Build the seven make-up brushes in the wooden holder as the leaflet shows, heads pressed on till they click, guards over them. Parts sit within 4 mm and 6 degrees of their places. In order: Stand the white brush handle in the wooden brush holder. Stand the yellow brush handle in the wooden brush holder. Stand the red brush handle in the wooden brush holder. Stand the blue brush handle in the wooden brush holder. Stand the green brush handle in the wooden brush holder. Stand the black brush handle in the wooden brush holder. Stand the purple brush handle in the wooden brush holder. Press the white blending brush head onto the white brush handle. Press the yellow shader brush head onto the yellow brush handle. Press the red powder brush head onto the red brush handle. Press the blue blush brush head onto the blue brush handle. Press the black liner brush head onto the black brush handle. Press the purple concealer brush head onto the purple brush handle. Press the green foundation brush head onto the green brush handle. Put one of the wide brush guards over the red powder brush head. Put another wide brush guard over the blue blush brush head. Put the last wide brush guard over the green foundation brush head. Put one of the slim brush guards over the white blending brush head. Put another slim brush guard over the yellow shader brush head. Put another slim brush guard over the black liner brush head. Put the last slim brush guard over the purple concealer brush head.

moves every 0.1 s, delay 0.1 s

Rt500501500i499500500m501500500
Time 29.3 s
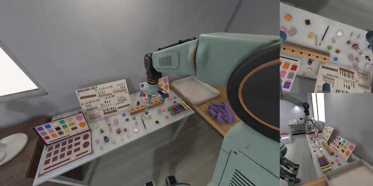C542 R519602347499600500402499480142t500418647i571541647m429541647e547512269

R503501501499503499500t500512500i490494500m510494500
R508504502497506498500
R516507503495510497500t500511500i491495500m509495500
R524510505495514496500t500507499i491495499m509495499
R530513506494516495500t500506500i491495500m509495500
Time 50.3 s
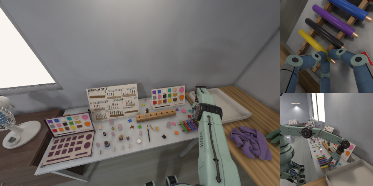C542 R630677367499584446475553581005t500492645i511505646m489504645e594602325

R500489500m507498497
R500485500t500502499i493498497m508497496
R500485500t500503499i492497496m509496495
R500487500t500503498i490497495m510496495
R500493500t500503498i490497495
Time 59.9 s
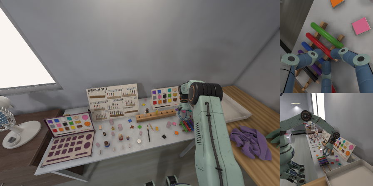C542 R598670361511585448483553583017t500484647i515508646m486508647e573567325

R500500500
R501504500500501500500
R505510500
R507513500500501500500
R504511500
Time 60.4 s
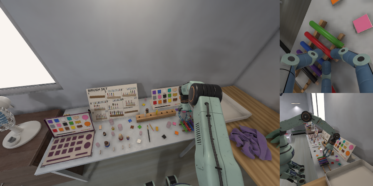C542 R599673361510585448483553583017t500484647i515508646m486508647e574568325

R501508501
R500508500
R500506500
hold
hold
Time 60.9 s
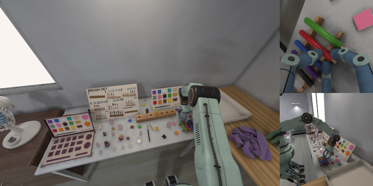C542 R600677361510585448484553583016t500484647i515508646m486508647e575572327

Rt500505500i496498500m505497500
hold
Rt500505500i496498500
Rt500505500i500501500m500500499
Rt500505500i500501500
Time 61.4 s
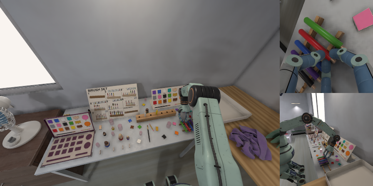C542 R600677361510585448484553583010t500489647i513507647m488506648e575572327

Rt500505500i500501499
Rt500501499i497498498m504499498
Rt500503497i492495496m508496497
R500500500t500504496i491495496m509495496
R500497500t500504498i493497497m507496497
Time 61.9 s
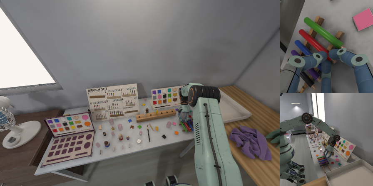C542 R600677361510585448484553583004t500494645i512505646m490505646e575572326

R500494500i493498497m507497497
R500489500t500503499i492498497m508497496
R500485500t500504498i491497496m509496495
R500485500t500505497i490496495m510496494
R500487500m511495494
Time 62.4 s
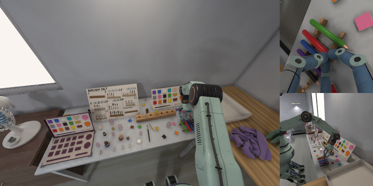C542 R600671361510585448484553583002t500496645i511504646m490504646e574567325

Rm511496494
R500498500
hold
hold
R497493499505501500500
R492486499510502501500
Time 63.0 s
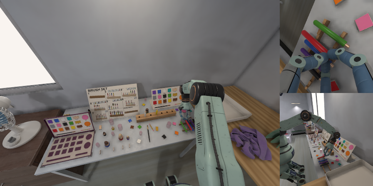C542 R600669361510585448484553583002t500496644i511504646m490504646e574566325

R483481499514502501500
R474479499517501502500
R467479499518500502500i489497495
R465480499518500502500
R462481499519500503500
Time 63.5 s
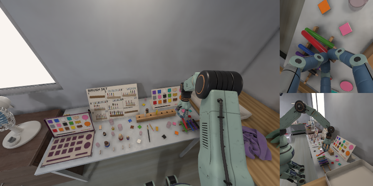C542 R589660362507596472485529595002t500496644i511504646m490504646e568545314

R460482499519500503500
R459483499518500503500
R458484499518500503500
R457485500518499504500
R457486500518499504500
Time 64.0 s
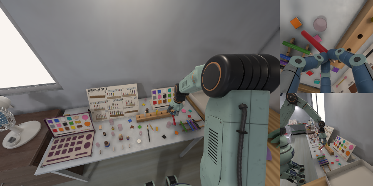C542 R567650362503600507484494599002t500496644i511504646m490504646e557526296

R456486500518499504500
R454487499518498505500
R453489500518498505500
R453490500518498506500
R450491500518498506500
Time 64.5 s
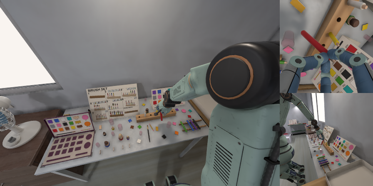C542 R543643363496592540484460590002t500496644i511504646m490504646e550518283

R449492501517498506500
R445495501518498506500
R446499501518499506500
R451506501517499505500
R459513501515500504500
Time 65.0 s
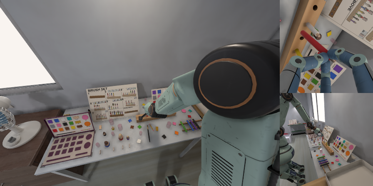C542 R515639364486573567487431571002t500496644i511504646m490504646e542518282

R474518500510501503500
R489519500506501501500
R497513500
hold
hold
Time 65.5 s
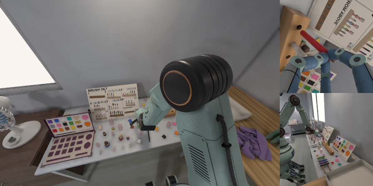C542 R503646365485560579491420559002t500496644i511504646m490504646e531527291

hold
R499504500
R499508499501500501500
R499509499501500502500
R499508500
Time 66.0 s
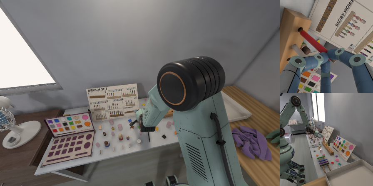C542 R503649364484559579491419558002t500496644i511504646m490504646e530528293

R500506502
R501505503
R502505503
R501505503
R500507501
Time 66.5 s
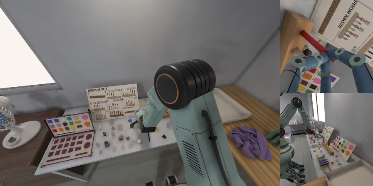C542 R503652366484559579492419558002t500496644i511504646m490504646e528531297

R500509499
R500513499
R500516499
R500515500
R500512500
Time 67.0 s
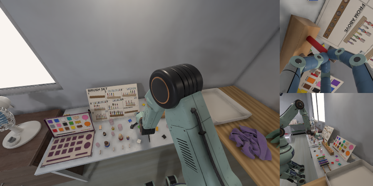C542 R503658365484559579492419558002t500496644i511504646m490504646e526536300

R500506500
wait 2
R500501500t500502498i491497495m509496495
Rt500496501i496500498m504500498
Rt500489502i501503500m498503500
Rt500488503i503504501m495504501
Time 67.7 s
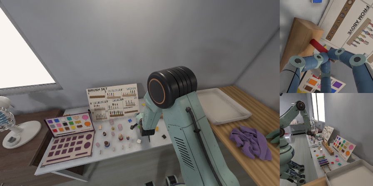C542 R503661365484559579492419558002t500495644i511504646m490504646e525538303

R500500500t500491502i504505501m495504501
Ri503503501
hold
hold
R502496497t500499500i501500500
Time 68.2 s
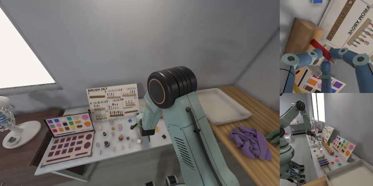C542 R503661365484559579492419558018t500483647i514509647m485508647e525538303

R505489490497499500500
R514485488492499499500
R529486492487499497500
R542490496483500495500
R550493499481501494500
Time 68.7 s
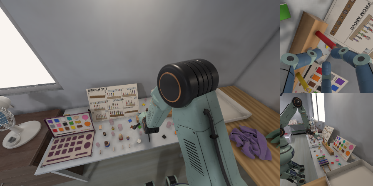C542 R513655361485570570489428569019t500482647i515509647m485509647e536527294

R553495501481502494500
R555497502481503494500
R556498503481503493500
R556500503482503493500
R556501503482503493500
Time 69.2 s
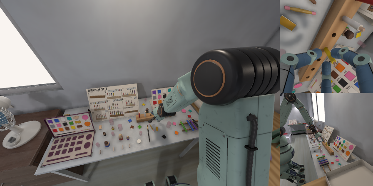C542 R541654361496590542485457589019t500482647i515509647m485509647e549522290

R558502503481503494500
R556503504481502494500
R552505504481502493500
R549506504481502493500
R547507505481501494500
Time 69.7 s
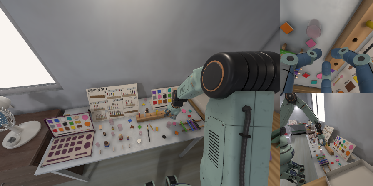C542 R571656361507599509486492599019t500482647i515509647m485509647e559529300

R545509505481501494500
R543510504481501494500
R540512504482501494500
R537514504482500494500
R532517504482500495500
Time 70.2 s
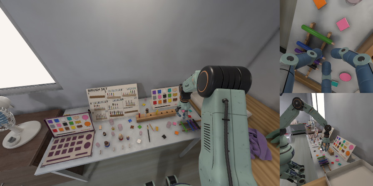C542 R592660362515596477488525596019t500482647i515509647m485509647e567543312

R525520504483500495500
R518521502485500496500
R509519501490499498500
R503513501495499499500
R500506500
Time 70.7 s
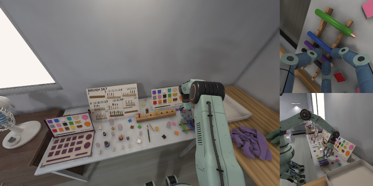C542 R605670362521584450490552585019t500482647i515509647m485509647e573567325

hold
hold
hold
R504506500500501499500t500501500i499499500m501499500
R507511499500503499500
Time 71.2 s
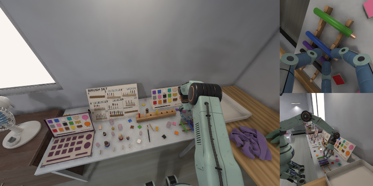C542 R605671363522584450490553584019t500482647i515509647m485509647e573567325

R506512499
R503509500501501500500
R501507500
R500506500
hold
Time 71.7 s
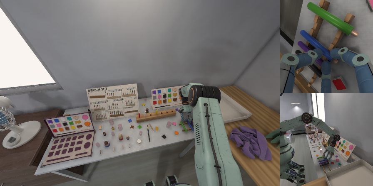C542 R607677362521584450493552585017t500483647i514508647m486508647e575572327

hold
Rt500506500i495498500m505498500
hold
Rt500506500i495497500m505498500
Rt500506499i500500499m500500499
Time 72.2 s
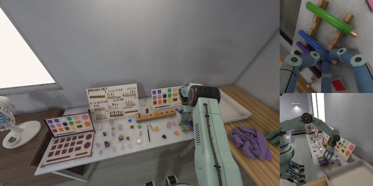C542 R607677362521584450493552585010t500489647i513507648m488507648e575572327

Rt500506500
Rt500502500i497499499m503499499
Rt500503498i492496497m508496497
Rt500505496i489495496m510495496
hold
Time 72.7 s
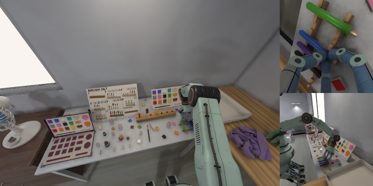C542 R607677362521584450493552585006t500492647i512505647m489505647e575572327

R500501500
Rt500502499
R500498500
R500494500
R500489500
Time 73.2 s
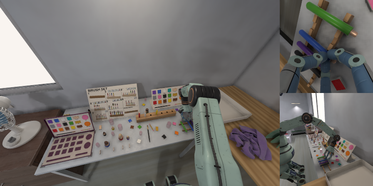C542 R607676362521584450493552585003t500494645i510504647m489504646e574571326

R500485500t500503499
R500485500t500503498i490496495m510497495
R500487500t500504498m511496495
R500492500t500505497i488495494m512495494
Ri488495493
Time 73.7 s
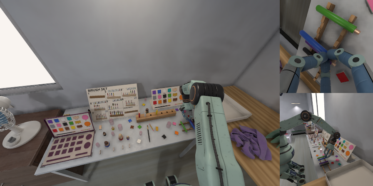C542 R607669362521584450493552585002t500495645i510504647m490504646e574567325

hold
hold
R497498500504499500500
R492496499509498500500
R484491499513497501500
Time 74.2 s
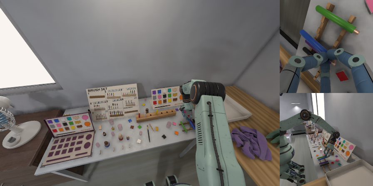C542 R605668362522587456492547588002t500495645i510503646m490503646e573562323

R477487500516495501500
R472484500518495501500
R470484500518495502500
R470484501517495503500i488496494
R470484501516495503500
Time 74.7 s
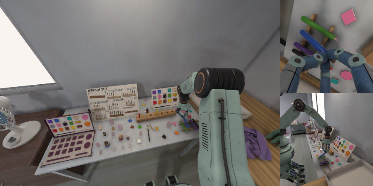C542 R591661364522597487483517597002t500495645i510503646m490503646e564540310

R469484501517495504500
R468484500517495504500m512496493
R468484500517496504500
R468486501517496505500
R468486501517495506500
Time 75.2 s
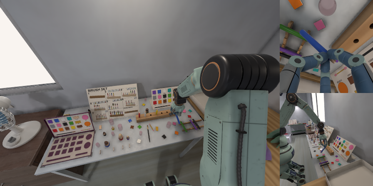C542 R573652365515597521474483595002t500495645i510503646m490503646e557526295

R468486501516495506500
R467486501516496506500
R467488501516496507500
R467489501516496507500
R466489501516495508500
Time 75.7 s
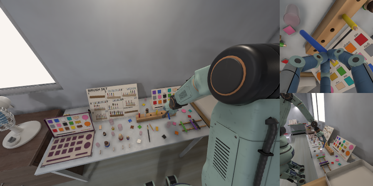C542 R556644367502587550471453583002t500495645i510503646m490503646e553519285

R464491501515496509500
R463492501515496509500m512497494
R465495501515496510500
R467498502515496511500
R470504502513496511500
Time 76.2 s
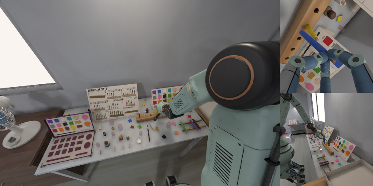C542 R538640368487570570475429566002t500495645i510503647m490503646e550518283

R474510502511497510500
R485516501508499508500
R494518500504500505500
R498512500
hold
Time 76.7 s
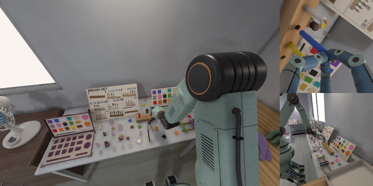C542 R529646369476557579484418554002t500495645i510503647m490503646e547526295

hold
hold
R501506501500500501500
R502511502
R502511503500500501500
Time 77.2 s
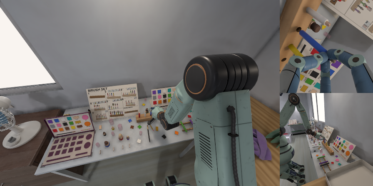C542 R529649369476556579485417554002t500495645i510503647m490503646e547529299

R501507504
R501506504
R501505504
R500506502
R500508499
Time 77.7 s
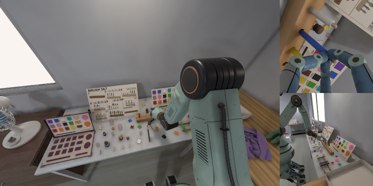C542 R530652371475556579485417554002t500495645i510503647m490503646e547532303

R500513498m512496494
R500517499
R500517500
R500514500
R500507500
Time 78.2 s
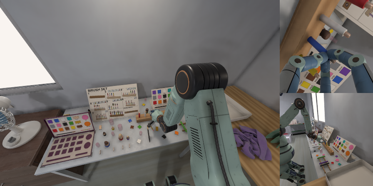C542 R530660371475556579485417554002t500495645i510503647m490503646e546537308

hold
R500500500
hold
Rt500503498i491497495m509497495
Rt500501500i497499499m503499499
Rt500499500i501501500m499501500
Rt500497500i503502500m497502500
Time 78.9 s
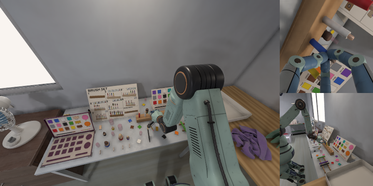C542 R530661371475556579485417554002t500494645i511503647m489503646e546539309

Rt500494500i505503500m495503500
Rt500492501i504503500m496503500
Rt500492501i502503500m498503500
Rt500494501
R500499499t500496501i501502500m499502500
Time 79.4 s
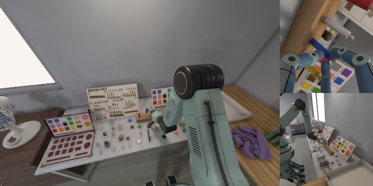C542 R530661371475556579485417554015t500485646i515507646m485507646e546539309

R502493494499500499500
R506487488496499498500
R513487488492500494500t500499500
R519490492488501490500
R523494495485501489500
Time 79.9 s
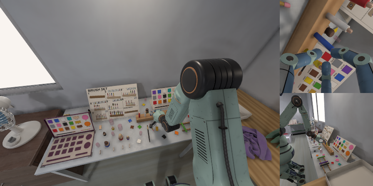C542 R535656366481566572478425563019t500482646i516509647m484509646e548530300

R526496496484502489500
R528498496484503489500
R528499497484503490500
R529500498484503491500
R530501499483503492500
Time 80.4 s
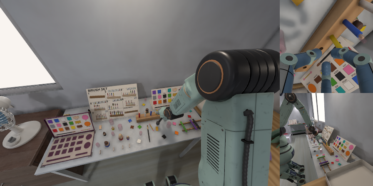C542 R550656363497587550470451582020t500482646i516509647m484509646e552523292

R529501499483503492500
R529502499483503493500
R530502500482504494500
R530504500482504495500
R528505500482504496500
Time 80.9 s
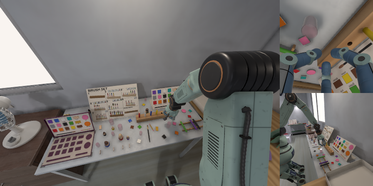C542 R566657362510598519471484594020t500482646i516509647m484509646e555527297

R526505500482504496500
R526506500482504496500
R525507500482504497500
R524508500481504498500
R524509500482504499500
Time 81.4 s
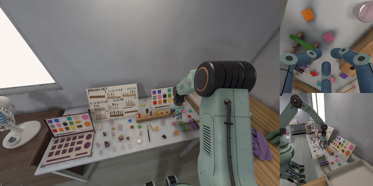C542 R580661360514598485478518596020t500482646i516509647m484509646e561538309

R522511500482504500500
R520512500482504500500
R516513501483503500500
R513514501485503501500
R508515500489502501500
